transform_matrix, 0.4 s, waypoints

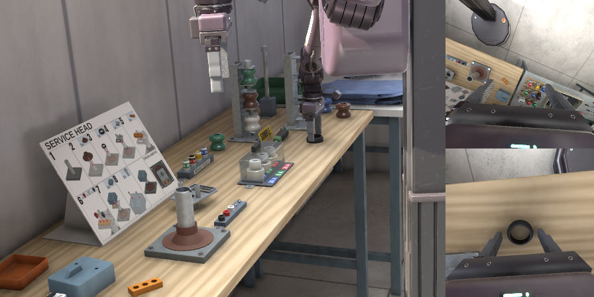R 159 -717 844, 0 1 -100, 30 95 1, 76. L 331 438 1307, 0 0 -100, 0 100 0, 110. Base. Camera 173 1756 1590, 12 -95 -30, -99 -10 -8
right matrix: -0.953 0.302 -0.004 0.159 0.302 0.953 0.007 -0.717 0.006 0.006 -1.000 0.844; gripper: 0.076
left matrix: -1.000 0.000 -0.003 0.331 0.000 1.000 0.000 0.438 0.003 0.000 -1.000 1.307; gripper: 0.110
base: 0.000 0.000 0.000

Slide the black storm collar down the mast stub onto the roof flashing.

right matrix: -0.953 0.302 -0.002 0.158 0.302 0.953 0.006 -0.716 0.004 0.005 -1.000 0.842
left matrix: -1.000 0.000 -0.003 0.330 0.000 1.000 -0.002 0.438 0.003 -0.002 -1.000 1.307
